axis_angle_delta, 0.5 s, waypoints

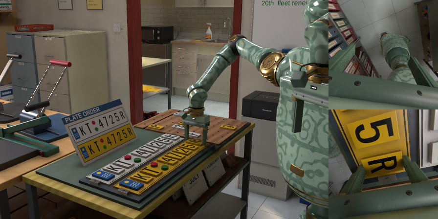R 239 -521 47, 2 1 -100, 56 -83 0, 75. L 364 266 357, 0 0 -100, 0 -100 0, 110. Base. Camera 939 810 629, -37 -89 -28, -92 38 -1

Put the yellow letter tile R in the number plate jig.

right position: -0.1 0.0 -0.7; rotation: 0.61 0.77 -0.16 0.2; gripper: 6.5
left position: 0.0 0.0 0.0; rotation: -0.09 -0.93 0.36 0.1
base: 0.0 0.1 0.0
